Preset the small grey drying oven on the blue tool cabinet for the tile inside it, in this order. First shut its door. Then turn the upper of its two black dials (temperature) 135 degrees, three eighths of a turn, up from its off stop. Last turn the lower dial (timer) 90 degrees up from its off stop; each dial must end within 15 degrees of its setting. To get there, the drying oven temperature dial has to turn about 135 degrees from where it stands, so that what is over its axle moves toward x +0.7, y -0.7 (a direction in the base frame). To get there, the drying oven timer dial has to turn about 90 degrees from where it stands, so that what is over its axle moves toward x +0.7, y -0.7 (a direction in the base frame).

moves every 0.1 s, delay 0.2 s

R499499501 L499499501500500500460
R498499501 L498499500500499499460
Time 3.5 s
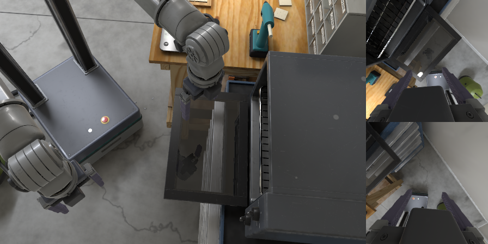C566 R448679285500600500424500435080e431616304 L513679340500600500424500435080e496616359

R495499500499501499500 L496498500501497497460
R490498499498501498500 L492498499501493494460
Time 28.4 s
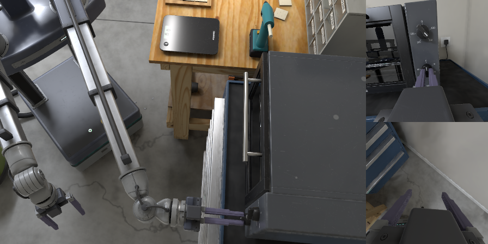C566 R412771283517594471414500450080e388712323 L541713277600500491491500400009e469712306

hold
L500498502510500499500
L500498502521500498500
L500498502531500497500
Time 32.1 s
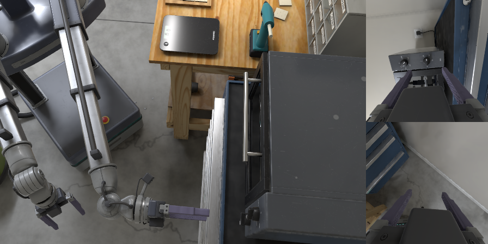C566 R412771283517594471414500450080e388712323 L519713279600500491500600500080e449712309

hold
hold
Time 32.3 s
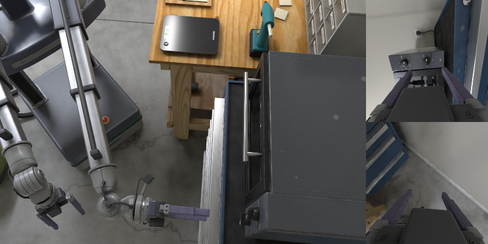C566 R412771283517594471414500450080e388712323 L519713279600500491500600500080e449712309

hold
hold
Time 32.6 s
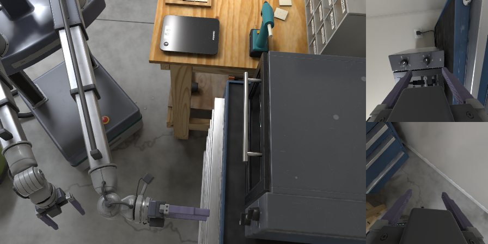C566 R412771283517594471414500450080e388712323 L519713279600500491500600500080e449712309

done
